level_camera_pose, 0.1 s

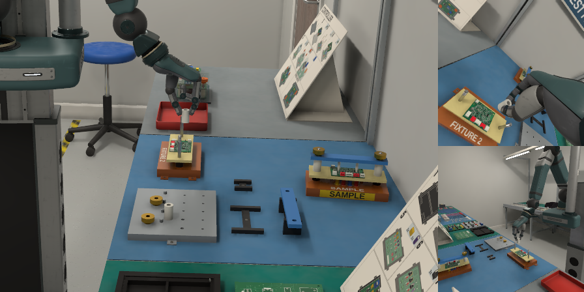R -56 538 1617, 7 100 -1, 100 -7 -3, 4, tips 15 33 124, 16 60 125, 6 45 63. Base. Camera 679, 1 36 93, 100 -4 0
R486634654507600499600493497004t500500500i500500500m500500500 B500500500

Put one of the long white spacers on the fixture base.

R484634668506600500599494508000t501511496i502489496
